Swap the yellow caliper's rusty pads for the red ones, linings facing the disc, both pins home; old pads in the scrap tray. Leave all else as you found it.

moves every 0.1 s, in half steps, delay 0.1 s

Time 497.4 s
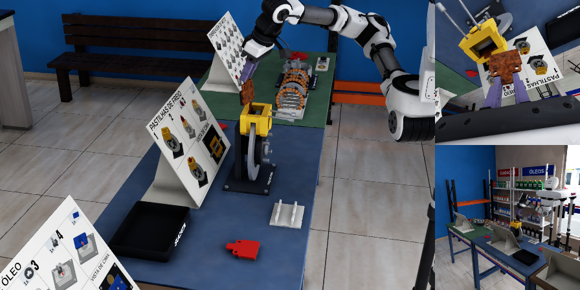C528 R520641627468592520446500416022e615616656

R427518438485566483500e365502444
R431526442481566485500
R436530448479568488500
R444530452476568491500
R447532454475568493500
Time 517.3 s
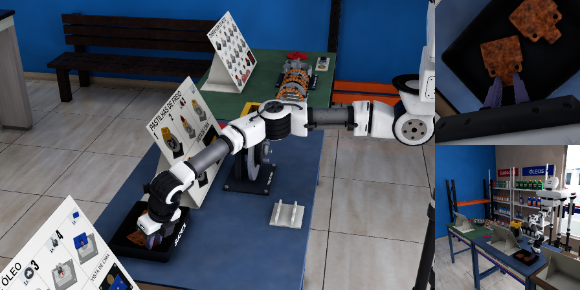C528 R454730552475594525571500571024e540657590

hold
hold
hold
R500462500
R500420500
R501392498498500499500
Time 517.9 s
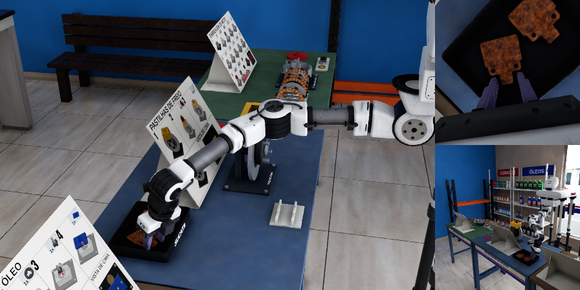C528 R455726551476594524571500571038e540657590

R507392498495500496500
R511392499495500493500
R514394499493500492500
R519394495493500492500
R522394495492500491500
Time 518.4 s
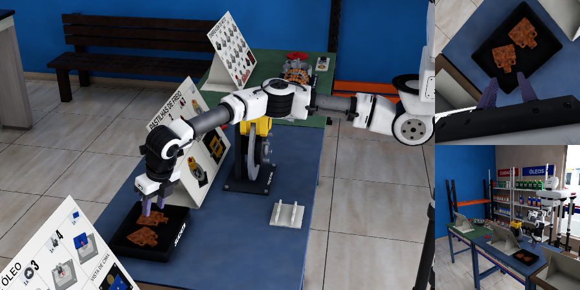C528 R458698551480596520571500571038e541643593

R526396493490500490500
R528396494490500490500
R533398494489500488500
R538398492489500488500
R542402490489500488500
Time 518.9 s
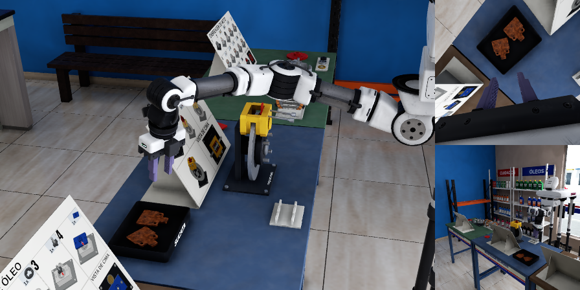C528 R465671549488599511571501571038e544630594

R546402488490500490500
R551406488492500488500
R557408487493500489500
R563412486493500492500
R567420485494500495500
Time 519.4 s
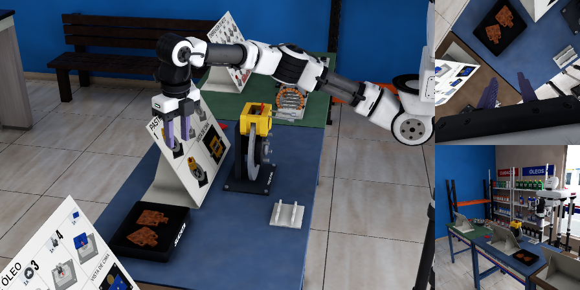C528 R479647545497600503570500571038e548619595

R564438488495500493500
R554458487497500495500
R532478492
hold
hold
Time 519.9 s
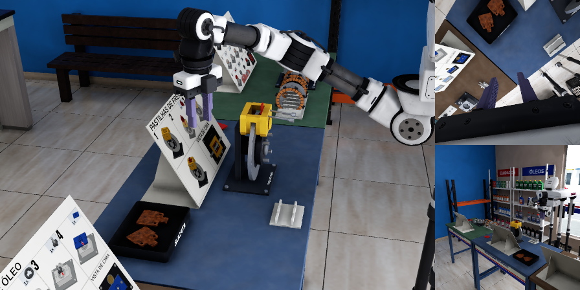C528 R492635542500600500570500571038e552612599

hold
hold
hold
B501498500
B502494500
B504489500
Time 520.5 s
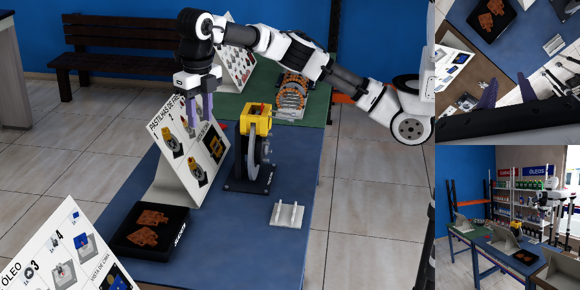C528 R491635543500600500570500571038e552612599

R500500503 B505484500
B507480500
B508476500
B509473500
B510469500
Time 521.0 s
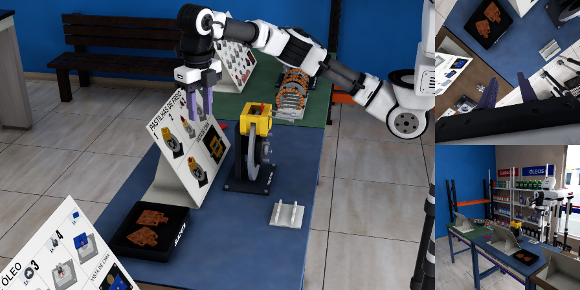C528 R491635553500600500570500571038e552612608

B512465501
B513462501
B514460500
B514458500
B515456500
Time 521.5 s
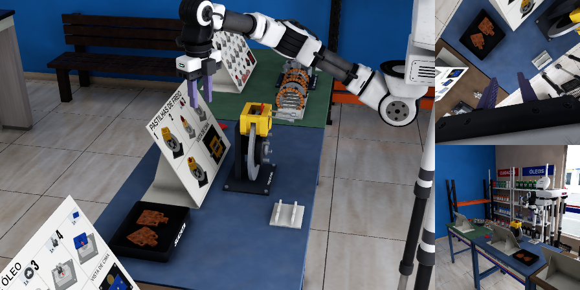C528 R491635573500600500570500571038e552612627

B515455500
B515454500
B515454501
B516454501
B516455500
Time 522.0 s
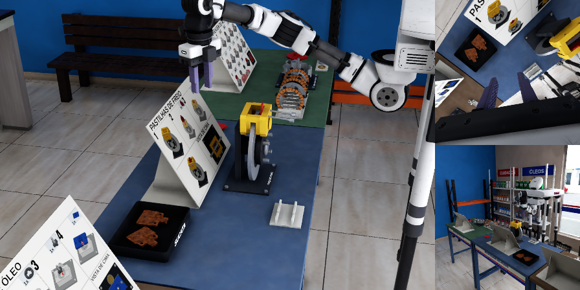C528 R491635597500600500570500571038e552612651

B515456500
B514457500
B514459500
B513461500
B512464500
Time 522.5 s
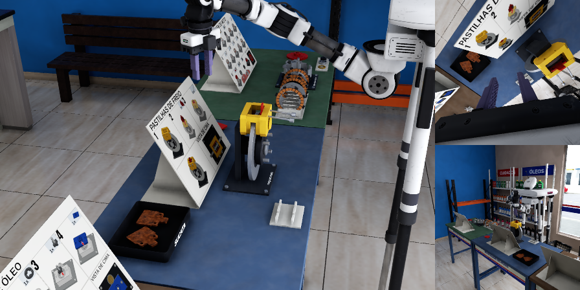C528 R491635621500600500570500571038e552612675

B511467500
B510471500
B508475501
B507479501
B506483500
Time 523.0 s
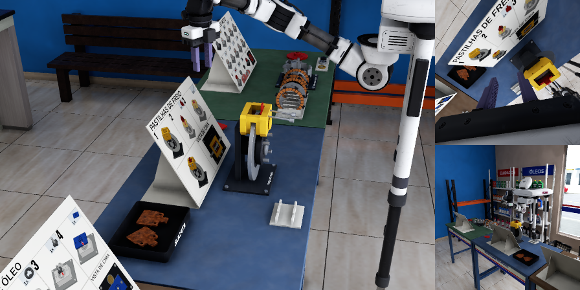C528 R491635637500600500570500571038e552612692

B505487500
B503492500
hold
hold
hold
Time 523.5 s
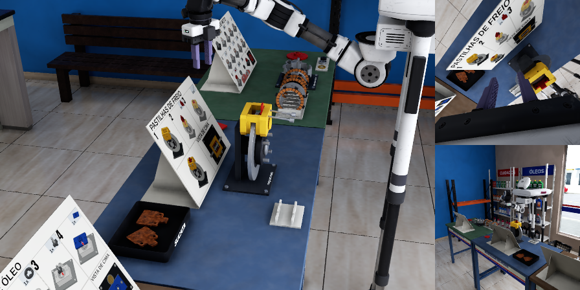C528 R491635642500600500570500571038e551612698

hold
hold
R523490513500504500506
R547480531498510499500
R566480559497514497500
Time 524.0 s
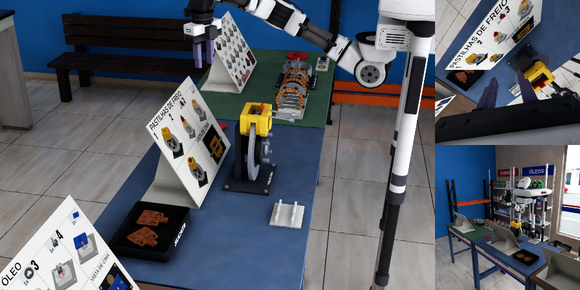C528 R493634643500600500571500570038e552612700

R569490579497518497500
R562508594497522497500
R549522602495526496500
R535538603495530493500
R522550603495532493500e552536586
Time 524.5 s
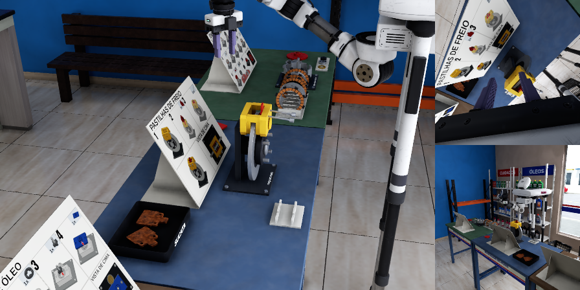C528 R509635665501600497583501555044e565611724

R513560598494534495500e549544579
R506566595493538497500e550546572
R499574590493542497500e549544563
R493580585494544498500e546544555
R490584579494546498500e543544548
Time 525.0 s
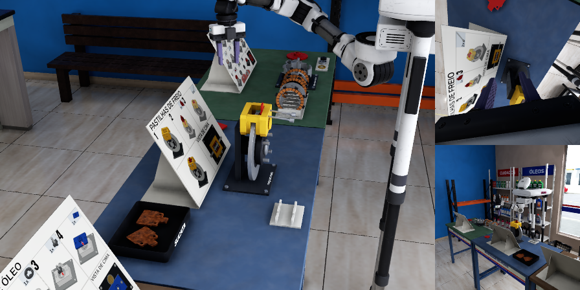C528 R511652689502599490597500524044e578621743

R485588573491546498500e540548543
R481592567491546498500e532554536
R478594562493546499500
R476598558493544502500
R473600553493540502500
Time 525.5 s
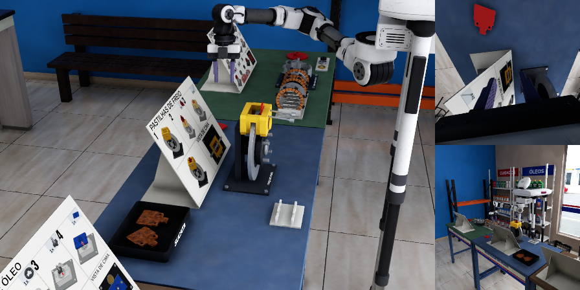C528 R506676707498598483599499483044e588634754

R471602549493538502500
R468604543496534502500
R467606538496530502500
R466608532496528502500
R465608528497524503500
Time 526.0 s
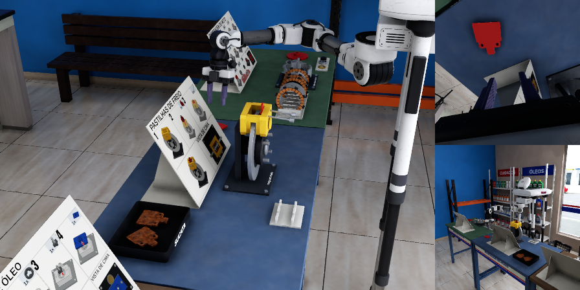C528 R498703719490597479589499454044e591648757

R464606522497522503500e488564493
R467592515497516503500
R476572511499512502500
R485540506
hold
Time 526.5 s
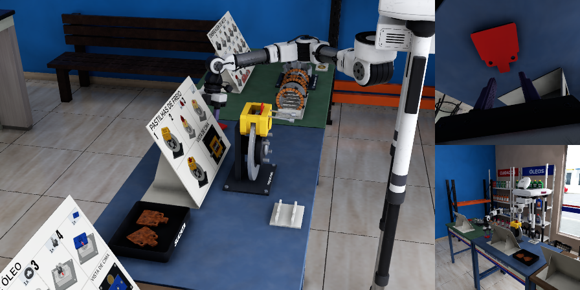C528 R491726724485597479581499441044e588662756

hold
hold
hold
R504504508500500500492
R506510512
R505518509
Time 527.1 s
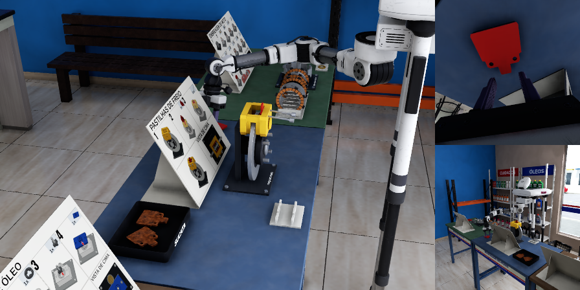C528 R491726725485597479581500441044e588663755

R503524503
R500524500500500500488
R500520500
R498512499
hold
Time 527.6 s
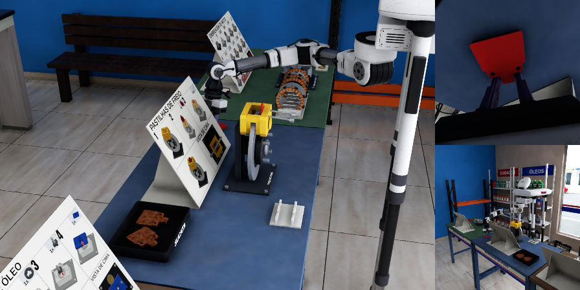C528 R491732726485597479581500441030e588665755

hold
R501500498500500500490
hold
hold
hold
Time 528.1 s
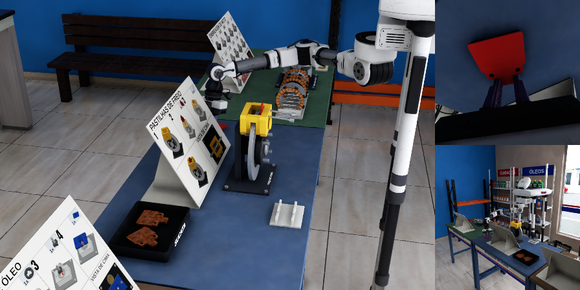C528 R491732726485597479581500441022e588666755

R505480507513498490500
R510460513525498482500
R514450521533500478500
R519452528535500476500
R522458533536500475500
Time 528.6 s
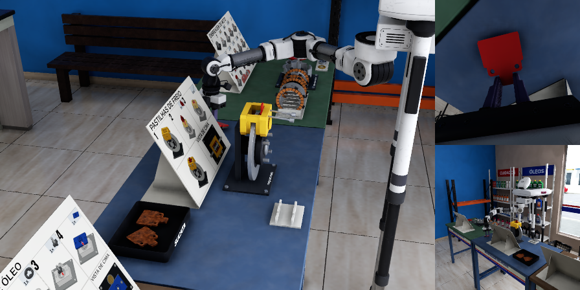C528 R494725729497600496581500441022e583657753

R524466535532500477500
R515480523520500485500
R507490511
hold
R500498500501500498490
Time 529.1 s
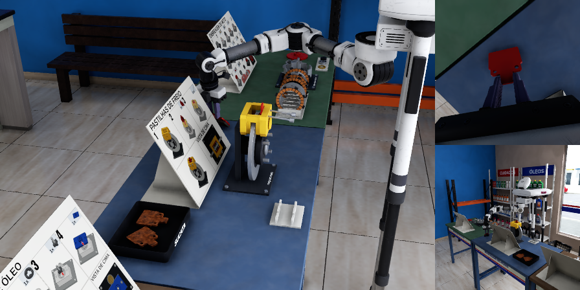C528 R497719734510599514581500441022e577647750

R500500500501500498490
R500500500500500500490
R500500500
hold
hold
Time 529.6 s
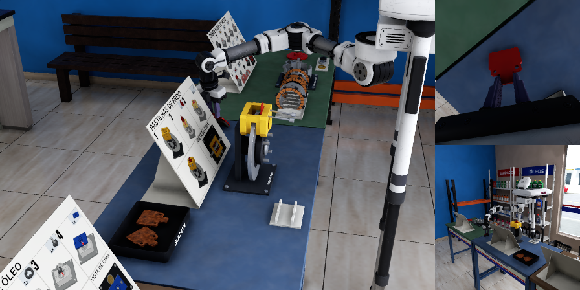C528 R497719734510598514581500441022e577647749

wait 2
R502474494497492500500
R504446485495486503500
R507414475493478505500
R512400466491472505500
R515396456488466506500
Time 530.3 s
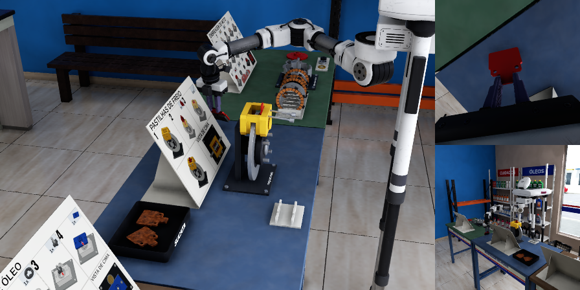C528 R498710731507599512586500448022e580643751

R516400449485462506500
R518402440483454505500
R520406434482448503500
R525412428477442502500e504494501
R526418423476438501500
